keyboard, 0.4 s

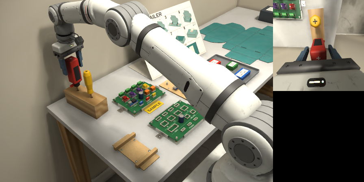R -282 537 907, 0 100 0, -62 0 -78, 68. Base. Camera 715, -2 59 81, 100 4 0

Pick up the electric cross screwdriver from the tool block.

> f15
